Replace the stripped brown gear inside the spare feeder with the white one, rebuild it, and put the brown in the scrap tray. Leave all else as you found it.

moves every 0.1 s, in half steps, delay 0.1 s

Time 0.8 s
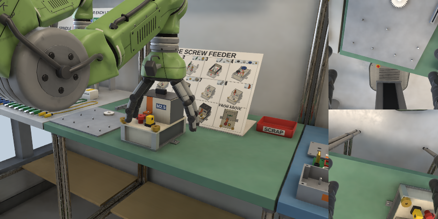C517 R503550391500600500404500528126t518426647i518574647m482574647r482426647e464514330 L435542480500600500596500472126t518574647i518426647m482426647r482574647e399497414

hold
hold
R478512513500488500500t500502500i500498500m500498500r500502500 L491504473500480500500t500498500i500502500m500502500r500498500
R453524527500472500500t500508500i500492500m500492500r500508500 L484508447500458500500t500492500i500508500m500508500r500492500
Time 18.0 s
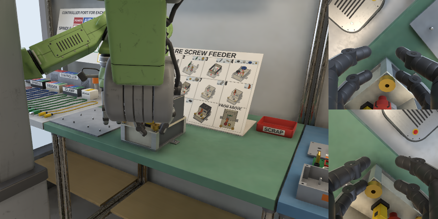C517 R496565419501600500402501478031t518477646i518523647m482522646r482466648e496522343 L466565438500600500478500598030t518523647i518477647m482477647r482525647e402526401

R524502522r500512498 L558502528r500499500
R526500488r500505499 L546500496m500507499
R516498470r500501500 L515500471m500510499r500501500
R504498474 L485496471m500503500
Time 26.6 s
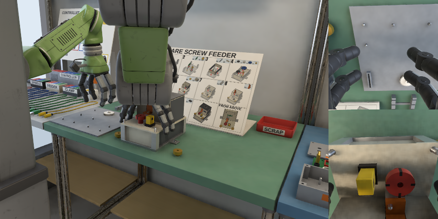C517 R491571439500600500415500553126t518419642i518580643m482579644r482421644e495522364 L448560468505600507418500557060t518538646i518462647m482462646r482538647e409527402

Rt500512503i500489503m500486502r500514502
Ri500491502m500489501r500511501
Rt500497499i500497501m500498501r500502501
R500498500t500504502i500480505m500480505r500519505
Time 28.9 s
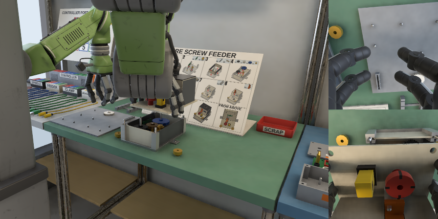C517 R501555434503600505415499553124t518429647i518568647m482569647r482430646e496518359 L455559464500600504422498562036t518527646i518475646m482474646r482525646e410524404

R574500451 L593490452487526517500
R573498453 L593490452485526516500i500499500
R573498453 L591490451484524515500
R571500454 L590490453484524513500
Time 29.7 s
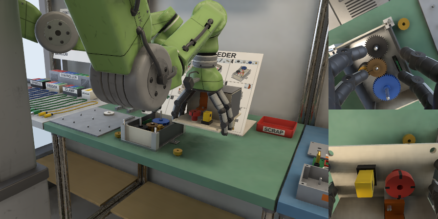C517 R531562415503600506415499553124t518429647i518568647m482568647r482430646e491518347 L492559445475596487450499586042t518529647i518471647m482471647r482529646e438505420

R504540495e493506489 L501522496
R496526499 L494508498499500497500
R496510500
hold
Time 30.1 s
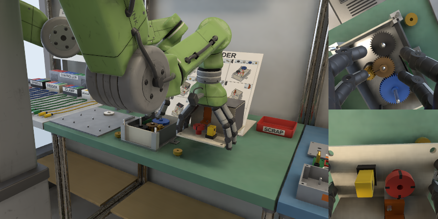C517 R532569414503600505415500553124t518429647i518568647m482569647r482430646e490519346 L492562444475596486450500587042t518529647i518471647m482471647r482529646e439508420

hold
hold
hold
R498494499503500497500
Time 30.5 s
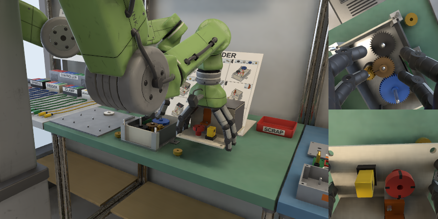C517 R532570414503600505415500553124t518429647i518568647m482569647r482430646e490519346 L493562445476596486450500587042t518529647i518471647m482471647r482529646e439508420

R496492500 L496498500
L495498502
hold
hold
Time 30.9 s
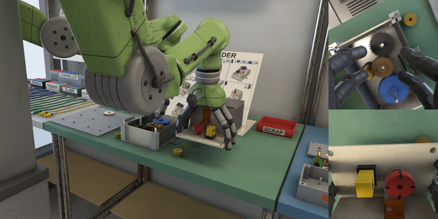C517 R532569414504600506415500553124t518429647i518568647m482569647r482430646e490519346 L492562445476596486450500587042t518529647i518471647m482471647r482529646e438508420

hold
L499508497
L497518497
L497522497
L497522497501500498500e496512499
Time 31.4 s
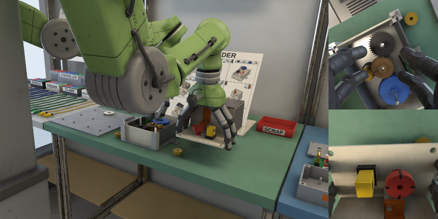C517 R532569414504600506415500553124t518429647i518568647m482569647r482430646e490519346 L492564445475596486450500587042t518529647i518471647m482471647r482529646e438510420

Ri500455503m500451502r500555502 L496522499e496506499
L496520499
hold
L499502497
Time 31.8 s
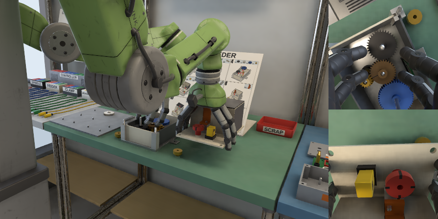C517 R532569414504600506415500553124t518429647i518568647m482569647r482430646e490519346 L492569445476596486450500587042t518529647i518471647m482471647r482529646e438512420

hold
hold
L498500499t500497500i500503500m500503500r500497500
Lt500491500i500508500m500508500r500492500
Lt500488500i500512500m500512500r500488500
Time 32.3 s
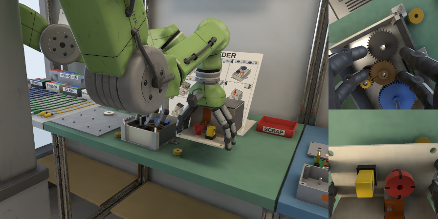C517 R532569414504600506415500553124t518429647i518568647m482569647r482430646e490519346 L492569445476596486450500587039t518527647i518472647m482472647r482528646e438512419

Lt500488500i500512500m500512500r500488500
Lt500495500i500505500m500506500r500495500
L496502499t500497500i500505500m500499500r500499500
L496504499t500498499i500503499m500506498r500494498
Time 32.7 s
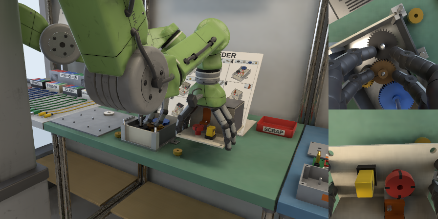C517 R532569414504600506415500553124t518429647i518568647m482569647r482430646e490519346 L492569445476596486450500587016t518515647i518483647m482480647r482520647e438512420

Lt500494497i500509496m500512496r500489496
Lt500491496i500513494m500517494r500484494
L496500499
Re499502497 L496492499i500506498e500486500
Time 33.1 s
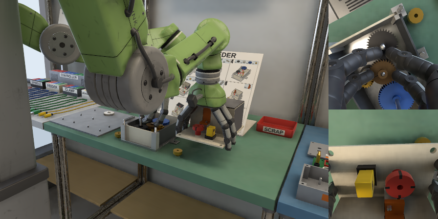C517 R532569414504600506415500553124t518429647i518568647m482569647r482430646e490519346 L492569445476596486450500587000t518508643i518493642m482480647r482520647e438512419

L496480499t500499499i500503499
Rt500529505i500456503r500556501 L496468499r500483494
L494460500t500505502i500494502m500508498r500493498
L490450505t500504502i500495502m500509497r500492497
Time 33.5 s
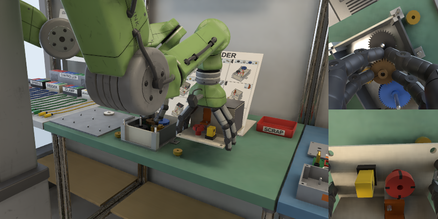C517 R532569414504600506415500553124t518429647i518568647m482569647r482430646e490520346 L492565445476596486450500587000t518508643i518494643m482480647r482520647e438509419

L478444513t500499500i500501500m500515495r500486495
L451462533t500495498i500506498m500517494r500483494
L425488553i500507497
L411502565t500498499i500504498
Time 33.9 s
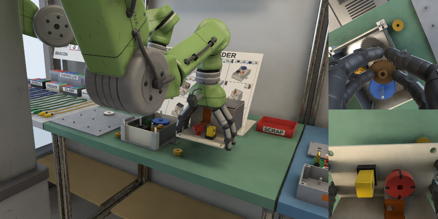C517 R532569414504600506415500553124t518429647i518568647m482569647r482430646e490520346 L485556450477596486450500586000t518508643i518493643m482480647r482520647e435502419

L408508568t500502500i500499500m500513495r500488495
L411522565t500506502i500493503m500506498r500494498
L418540559
L427556552t500500501i500499500m500512496r500489496
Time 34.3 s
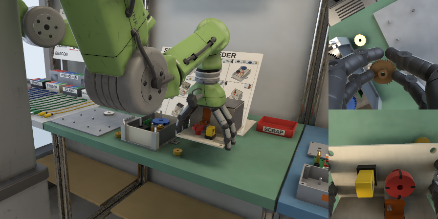C517 R532569414504600506415500553124t518429647i518568647m482569647r482430646e490520346 L467559464477596486450501586004t518511644i518491644m482480647r482520647e426503420

L440564541t500494498i500507497m500517494r500483494
L462566526i500508496
L483562511
L495546502i500503499
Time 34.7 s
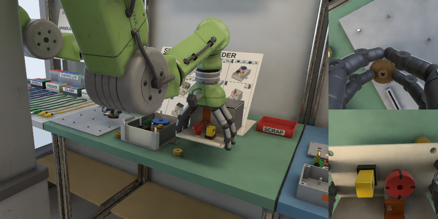C517 R532569415504600506415500553124t518429647i518568647m482569647r482430646e490520346 L457572471476596485450501587000t518508644i518494642m482480647r482520647e423510421

L498528499t500505502i500494503m500507498r500493498
L499512497i500492503m500506498r500494498
Lt500503501i500495501m500509497r500492497
Lt500497498i500504498m500514495r500486495
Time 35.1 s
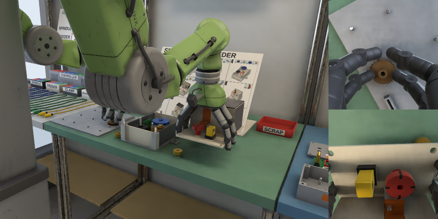C517 R532569414504600506415500553124t518429647i518568647m482569647r482430646e490520346 L457578472476596486450500587007t518512645i518489645m482480647r482520647e423514421

Lt500494497i500509496m500517494r500483494
Lt500495498i500507497m500516494
Lt500503501i500498500m500510496r500490496
L496500499t500515503i500484504m500498499r500501499
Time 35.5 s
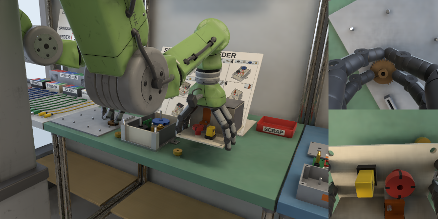C517 R532569414504600506415500553124t518429647i518568647m482569647r482430646e490520346 L457578472476596486450500587000t518508643i518494642m482480647r482520647e423514421

Lt500522504i500476505m500490500r500510500
L498496499t500519502m500488500r500511500
L499480497
L497462501i500494500m500495500
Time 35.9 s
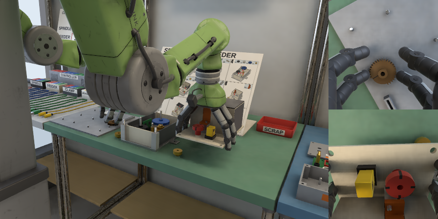C517 R532569415504600506415500553124t518429647i518568647m482569647r482430646e490520346 L457577472476596486450500587040t518529647i518473647m482472647r482528646e423514421

L492452516m500499500
L484454537
Ri500457503r500557501 L476470557
L469486572
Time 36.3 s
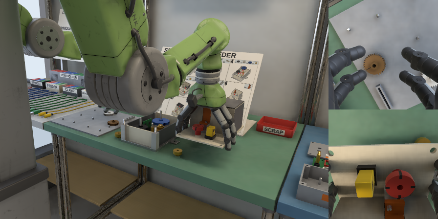C517 R532569414504600506415500553124t518429647i518568647m482569647r482430646e490520346 L454568479477596486450500587046t518531646i518469647m482469647r482531646e424508425

R498494499503500499500 L466492579
R498494499 L467494577
L472494564
L478496547
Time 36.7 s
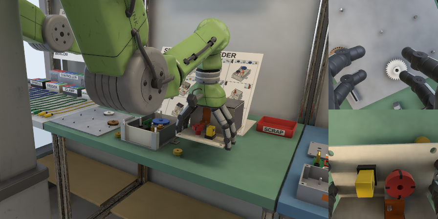C517 R532569415504600506415500553124t518429647i518569647m482569647r482430646e490520346 L448567493476596485450501586046t518531646i518469647m482469647r482531646e426507433

L486496525
hold
hold
hold
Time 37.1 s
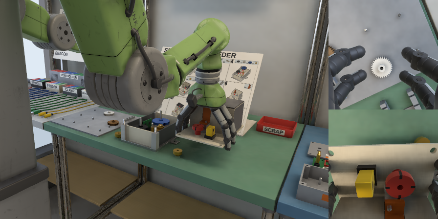C517 R532569415504600506415500553124t518429647i518569647m482569647r482430646e490520345 L446567498476596486450500587046t518531646i518469647m482469647r482531646e427506438

hold
hold
L501500498
hold
hold
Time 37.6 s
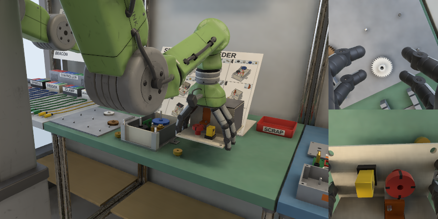C517 R532569415504600506415500553124t518429647i518569647m482569647r482430647e490520346 L446567498476596486450500587046t518531646i518469647m482469647r482531646e427506438

L499498497
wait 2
L501514498
L501532498
L501542498
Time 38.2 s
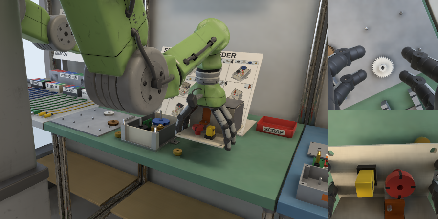C517 R532569414504600506415500553124t518429647i518569647m482569647r482430646e490520346 L447570498476596486450500587046t518531646i518469647m482469647r482531646e427508438

L501542498500500500500
L501534498
L499524497
hold
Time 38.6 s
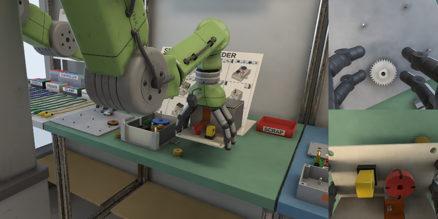C517 R532569415504600506415500553124t518429647i518569647m482569647r482430647e490520346 L447577498476596485450500587046t518531646i518469647m482469647r482531646e427510438

L498502499
hold
hold
Ri499458503r500558501 L499500497t500498500i500503500m500503500r500497500
Lt500492500i500509500m500508500r500492500
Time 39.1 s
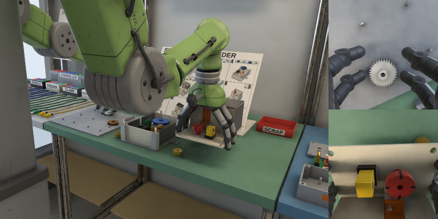C517 R532569414504600506415500553124t518429647i518569647m482569647r482430647e490520346 L447578498476596486450500587046t518531646i518469647m482469647r482531646e427511438

Lt500489500i500512500m500512500r500488500
Lt500489500i500512500m500512500r500488500
Lt500490500i500511500m500511500r500489500
Lt500500499i500503498m500504498r500496498
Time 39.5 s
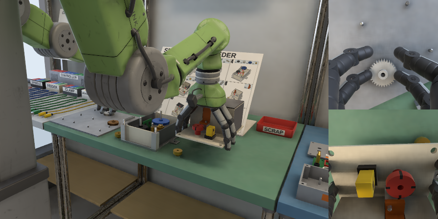C517 R532569414504600506415500553124t518429647i518569647m482569647r482430647e490520346 L447578498476596486450500587023t518519646i518480647m482477647r482523647e427511438

Lt500500499i500504498m500507497r500493497
Lt500494498i500509497m500514496r500487496
Lt500491498i500511497m500514496r500486496
Lt500491498i500510497m500515496r500485496
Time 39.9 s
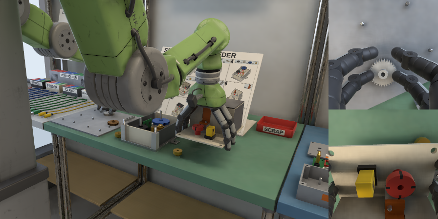C517 R532569414504600506415500553124t518429647i518569647m482569647r482430647e490520346 L447578498476596486450500587007t518513645i518490644m482480647r482520647e427511438

L497490497i500507498m500517495r500483495
L500474496t500497499i500505498m500518494r500482494
L506448489
L519434473t500498499m500518493
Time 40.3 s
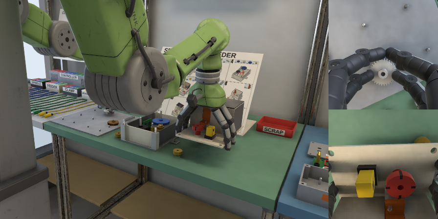C517 R532569415504600506415500553124t518429647i518569647m482569647r482430647e490520346 L447574498476596486450500587000t518509644i518495642m482480647r482520647e427510438

L539442448t500504501i500494502m500509497r500491497
L557456427t500505502i500493503m500508498r500492498
L566464420
Re499502497 L569466419t500499500i500501500m500513496r500487496e512470468
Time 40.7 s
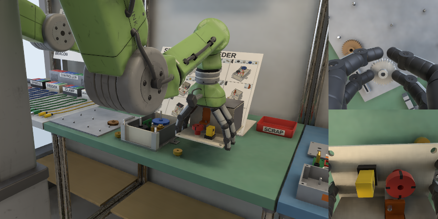C517 R532569414504600506415500553124t518429647i518569647m482569647r482430647e490520346 L456563487476596487450499587006t518513645i518491644m482480647r482520647e428506432

L568470416t500493497i500509496m500518493r500482493
L568472416
L568480416t500496498i500506497
L568488415
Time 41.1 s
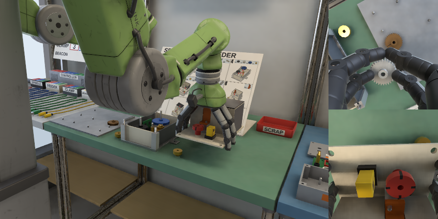C517 R532569415504600506415500553124t518429647i518569647m482569647r482430647e490520346 L471557470476596487450499587000t518508643i518495642m482480647r482520647e430501425

L569496413t500505502i500494502m500509497r500491497
L571500413i500493503m500508498r500492498
L567506418
L557512427t500499500i500501500m500513496r500487496
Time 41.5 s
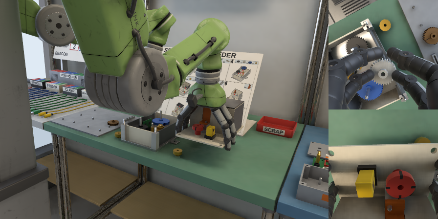C517 R532569414504600506415500553124t518429647i518569647m482569647r482430647e490520346 L486556452475596487450499587006t518512645i518491644m482480648r482520647e435502421

L534526455t500494498i500509496m500518493r500482493
L511534481
L500526496t500496498i500506497
hold
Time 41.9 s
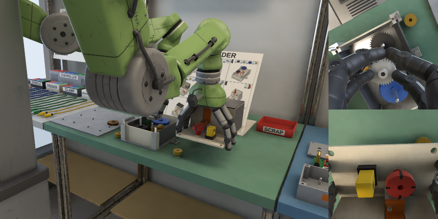C517 R532569414504600506415500553124t518429647i518569647m482569647r482430647e490520346 L492562444475596486450500587000t518509644i518495642m482480648r482520647e438506420

Lt500504502i500494503m500509497r500491497
Lt500505502i500493503m500508497r500493497
hold
Lt500499499i500501499m500513495r500487495
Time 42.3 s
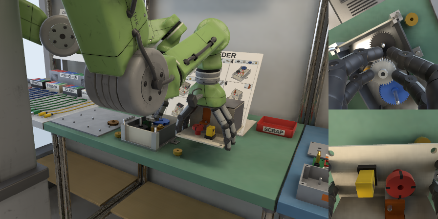C517 R532569414504600506415500553124t518429647i518569647m482569647r482430647e490520346 L492563444476596486450500587006t518512645i518491645m482480648r482520647e438507420

L498506499t500494497i500509496m500518493r500482493
L497516501i500509496
L496522500e498508499
L496522499i500503499e498504499
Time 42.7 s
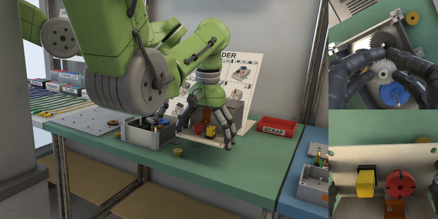C517 R532569414504600506415500553124t518429647i518569647m482569647r482430647e490520346 L492565445476596486450500587000t518509643i518496642m482481647r482520647e438509420

L497520497t500504502i500493503m500508497r500491497e498504499
L496518499t500505502i500492503m500507497r500492498e498504499
L496512499e498502499
Lt500499500i500501500m500513496r500487496e498502499
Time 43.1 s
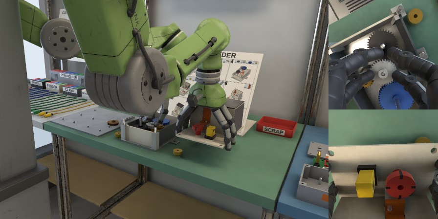C517 R532569414504600506415500553124t518429647i518569647m482569647r482430647e490520346 L493569445476596486450500587006t518513645i518491644m482480647r482520647e438509420

Lt500494498i500509497m500518494r500482494
Li500509496
Li500506497
Lt500500499i500502498m500515494r500484494
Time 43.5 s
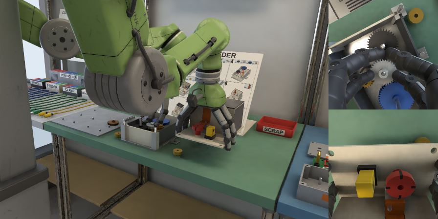C517 R532569414504600506415500553124t518429647i518569647m482569647r482430647e490520346 L493569445476596486450500586000t518508644i518494643m482481647r482521647e438509420

L496500499t500509502i500491502m500505497r500494497
Lt500518503i500480504m500494499r500505499
Lt500520503i500476504m500490500r500509500
R498486499 L498492499m500488500r500511500
R497470497 L498480499m500489501r500507501
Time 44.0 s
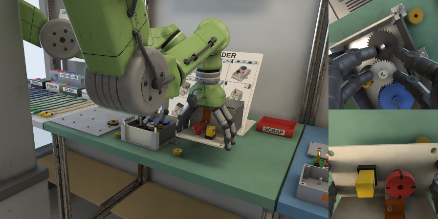C517 R532569414504600506415500553124t518429647i518569647m482569647r482430647e490520346 L492569445476596486450500587034t518526646i518476646m482476646r482525646e438509420

R491452501 L498464499m500492500r500503500
R482440508 L497446497i500499500m500499500
R465444519 L478442502500516494500m500502500
R446462531 L445454511497544484500
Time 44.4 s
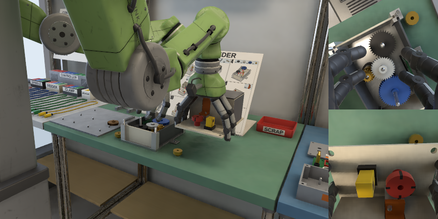C517 R531561415504600506415500553124t518429647i518569647m482569647r482430647e491517346 L493562445476596486450500587044t518530647i518470646m482467647r482530647e438505420

R430478540 L418474518496568477500
R424488544 L402490521497582475500
R424494544 L397502523498590476500
R426496545e506502513 L397506523502590477500e409518442
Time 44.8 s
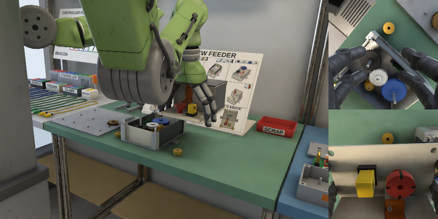C517 R516557424505600506415501553124t518429647i518569647m482569647r482430647e494517350 L476556449489599493500507600044t518530647i518470646m482470647r482530647e416503410

R427494545 L404518524505580481500e424524440
R431494542 L414538525507560488500
R436494540 L434548522505538493500
R442494534 L458544516
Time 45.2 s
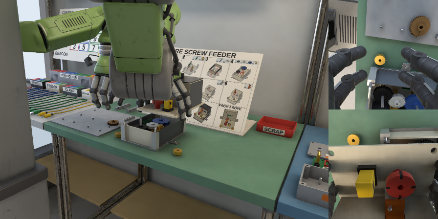C517 R502557432505600506415501553124t518429647i518569647m482569647r482430647e496517356 L459560454499600499547501588044t518530647i518470646m482470647r482530647e405507401

R455494528 L478532509502504501500
R467494520
R479496509 L498502499
R490494503
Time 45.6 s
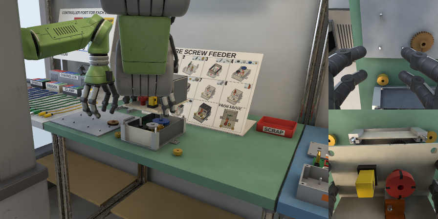C517 R492557439505600506415501553124t518429647i518569646m482569647r482430647e495518362 L453567457500600500553500585044t518530647i518470646m482470647r482530647e404509397

hold
hold
hold
hold
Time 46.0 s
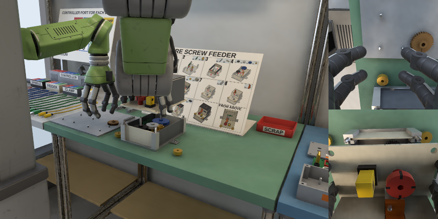C517 R491557439504600506415500553124t518429647i518569646m482569647r482430647e495518363 L453567457500600500553500585044t518530647i518470646m482470647r482530647e404509397

hold
hold
R501496496
hold
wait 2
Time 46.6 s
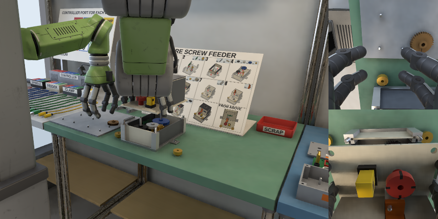C517 R491557439504600506415500553124t518429647i518569646m482569647r482430647e495518362 L453567457500600500553500585044t518530647i518470646m482470647r482530647e404509398

R498512499
R498528499502500501500
R497534497
R499530497
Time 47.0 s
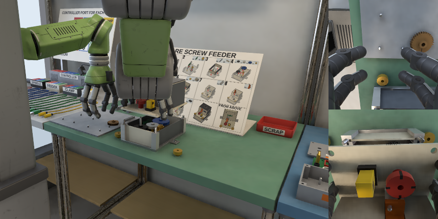C517 R491561440503600506415500553124t518429647i518569646m482569647r482430647e495520362 L453567457500600500553500585044t518530647i518470646m482470647r482530647e404509398

R499526497
R499522497
R499520497
R499516497
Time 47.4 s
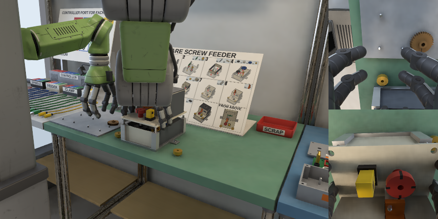C517 R491568439503600505415500553124t518429647i518569646m482569647r482430647e495523361 L453567457500600500553500585044t518530647i518470646m482470647r482530647e404509398

R500512500497500503500
R500510500492500505500
R500504500494500504500
hold
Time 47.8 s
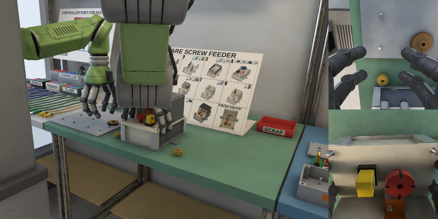C517 R491571440500600501415500553124t518429647i518569647m482569647r482430647e495523364 L453567457500600500553500585044t518530647i518470646m482470647r482530647e404509398

hold
R499500497499500502500t500514504i499479504m499475505r499530505
Rt500499500i500500501m500500501r500500501
R499498497i500501500m500501500r500499500
